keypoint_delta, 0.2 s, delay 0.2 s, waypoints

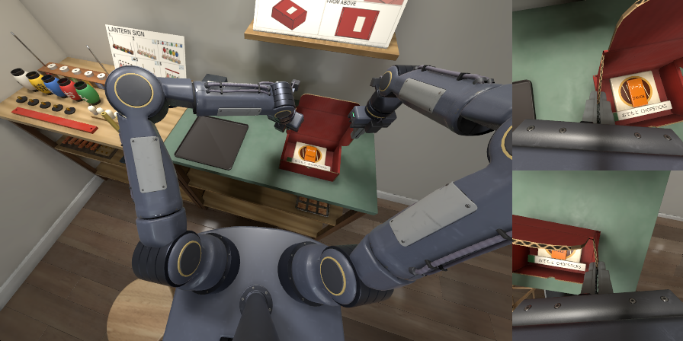R 343 482 422, 3 99 15, 100 -3 -1, 2. L 118 508 486, 25 87 43, 85 2 -53, 2. Base. Head 5 60. Camera 672, 0 87 50, 100 0 0

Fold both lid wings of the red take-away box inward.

R480508486494496526515499506 L526510473475492532479493518 B500500500 E495496
